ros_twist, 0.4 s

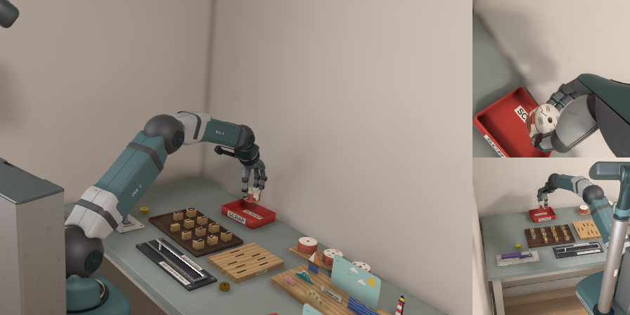R 787 68 897, -1 0 -100, 100 7 -1, 48, tips 15 14 124, 21 77 125, 4 77 125. Camera -602 -905 1589, 76 57 -33, 62 -78 8

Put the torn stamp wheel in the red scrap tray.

twist: {linear: {x: 0.007, y: -0.021, z: -0.028}, angular: {x: 0.00, y: 0.00, z: -0.03}}
gripper: {position: 0.033}
thumb: {thumb_x: 0.000, thumb_y: 0.000, thumb_z: 0.000}
index: {index_x: 0.000, index_y: 0.000, index_z: 0.000}
middle: {middle_x: 0.000, middle_y: 0.000, middle_z: 0.000}
